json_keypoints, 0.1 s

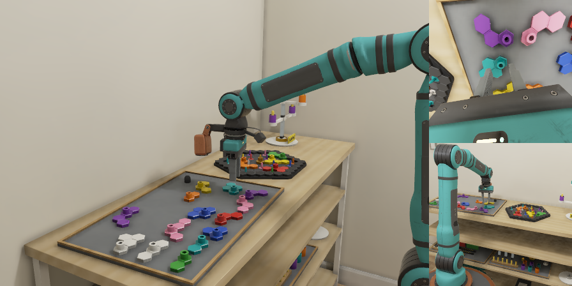R 605 -173 70, 0 0 -100, 11 99 0, 36. Camera 433 1058 511, 18 -95 -26, -98 -19 0
{"arm": {"points": [605.5, -173.4, 189.6, 602.4, -200.5, 69.5, 608.5, -145.4, 69.8]}}

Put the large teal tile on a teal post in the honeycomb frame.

{"arm": {"points": [606.6, -173.0, 178.4, 603.4, -200.0, 58.3, 609.5, -144.9, 58.5]}}
